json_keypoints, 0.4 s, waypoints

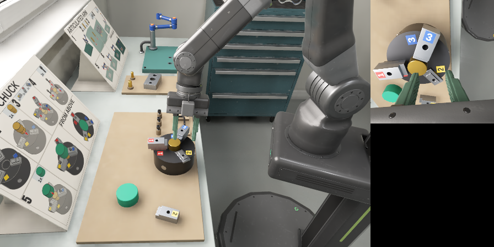R 427 164 117, -3 26 -96, -95 -30 -5, 43. Base. Camera 275 678 602, 22 -74 -64, -95 -31 4
{"arm": {"points": [431.1, 132.3, 232.9, 457.1, 173.4, 118.8, 397.4, 154.5, 115.6]}, "base": [0.0, 0.0, 0.000]}

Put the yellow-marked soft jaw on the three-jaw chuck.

{"arm": {"points": [376.1, 262.3, 228.9, 422.6, 271.4, 113.2, 380.9, 214.7, 113.4]}, "base": [-0.2, 0.0, 0.000]}
